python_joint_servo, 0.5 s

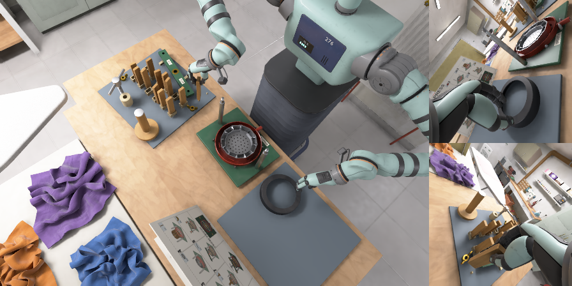R joints 113 57 -101 117 117 -114 172, 463 -187 195, 0 -1 -100, 59 -81 1, 7, tips 13 28 104, 20 47 106, 6 49 105. L joints -2 82 -5 130 72 -51 27, 401 325 91, 18 6 -98, -84 53 -12, 26, tips 12 -20 105, 20 -59 105, 5 -58 105. Torso joints 276. Base. Camera 800 266 952, -28 -28 -92, -77 64 4
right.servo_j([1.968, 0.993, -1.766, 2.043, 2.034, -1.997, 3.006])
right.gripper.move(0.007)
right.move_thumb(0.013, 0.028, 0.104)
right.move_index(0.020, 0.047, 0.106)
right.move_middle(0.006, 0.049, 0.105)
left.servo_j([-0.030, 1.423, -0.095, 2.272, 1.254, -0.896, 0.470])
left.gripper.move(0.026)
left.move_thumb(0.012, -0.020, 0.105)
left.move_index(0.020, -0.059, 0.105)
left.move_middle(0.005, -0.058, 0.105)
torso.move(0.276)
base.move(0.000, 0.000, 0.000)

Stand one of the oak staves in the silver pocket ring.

right.servo_j([1.960, 0.657, -1.660, 1.775, 2.016, -1.983, 2.874])
right.gripper.move(0.000)
right.move_thumb(0.015, 0.040, 0.101)
right.move_index(0.018, 0.040, 0.103)
right.move_middle(0.005, 0.045, 0.103)
left.servo_j([-0.031, 1.424, -0.095, 2.273, 1.254, -0.895, 0.470])
left.gripper.move(0.027)
left.move_thumb(0.013, -0.020, 0.105)
